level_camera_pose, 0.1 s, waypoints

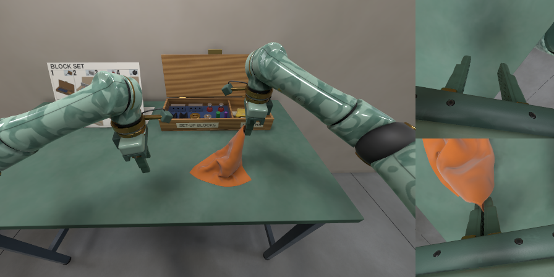R 133 322 383, -1 100 4, 11 -4 99, 2. L -180 347 275, -1 100 0, 25 0 -97, 43. Base. Head 0 43. Camera 1341, 0 68 73, 100 0 0
R533580346499600504511496599002 L455587319499600500525500403043 B500500500 E500500

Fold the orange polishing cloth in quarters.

R536583351499600506505494600002 L455587319499600500524500403043 B499500500 E504500
